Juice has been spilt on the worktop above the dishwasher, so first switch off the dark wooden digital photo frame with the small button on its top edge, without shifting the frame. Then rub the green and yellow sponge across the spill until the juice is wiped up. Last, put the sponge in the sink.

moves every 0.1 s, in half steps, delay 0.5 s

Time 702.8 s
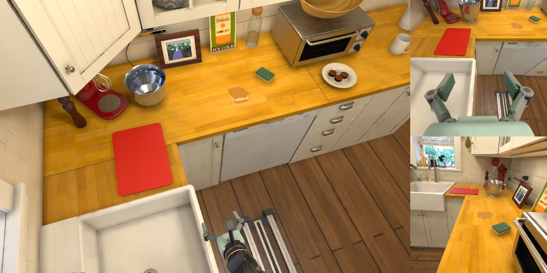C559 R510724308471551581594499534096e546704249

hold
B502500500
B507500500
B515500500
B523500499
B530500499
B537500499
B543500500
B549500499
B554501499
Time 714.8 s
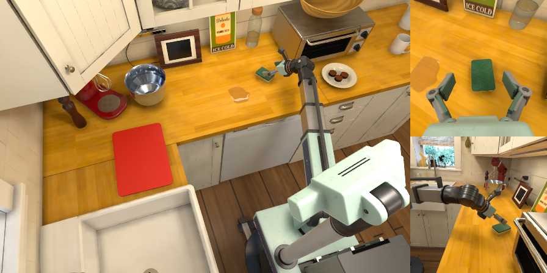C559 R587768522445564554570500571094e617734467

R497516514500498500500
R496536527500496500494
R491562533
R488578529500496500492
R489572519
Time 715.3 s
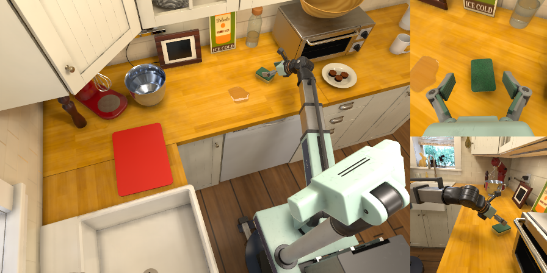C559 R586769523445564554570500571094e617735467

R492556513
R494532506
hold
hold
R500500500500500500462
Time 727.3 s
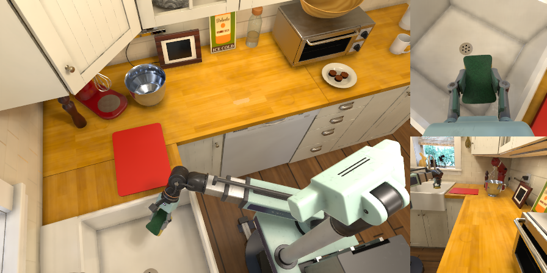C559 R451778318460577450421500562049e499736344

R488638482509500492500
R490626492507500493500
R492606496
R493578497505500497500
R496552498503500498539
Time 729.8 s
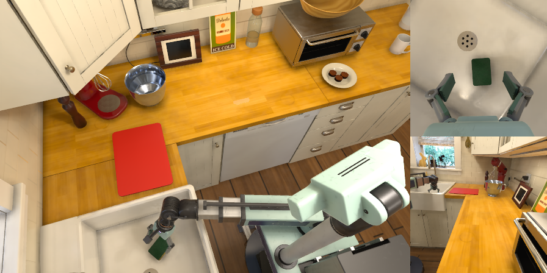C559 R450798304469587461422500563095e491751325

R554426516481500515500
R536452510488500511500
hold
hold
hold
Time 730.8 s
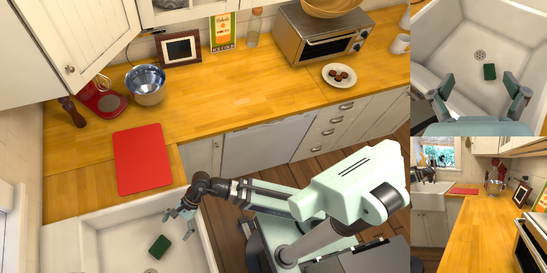C559 R469766309454568443422500563095e519732337

hold
hold
hold
hold
hold
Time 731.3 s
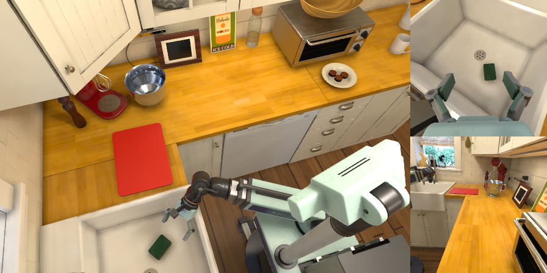C559 R469766309454568443422500563095e519732337

hold
hold
hold
hold
hold
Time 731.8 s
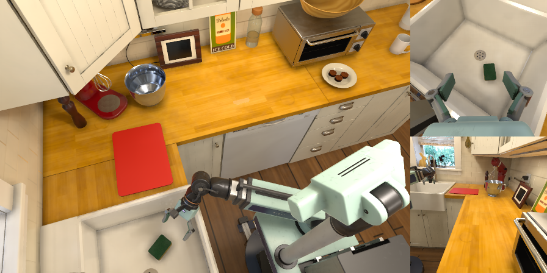C559 R469766309454568443422500563095e519732337

hold
hold
hold
hold
hold
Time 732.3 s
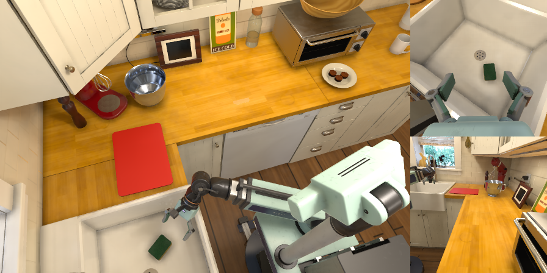C559 R469766309454568443422500563095e519732337

done
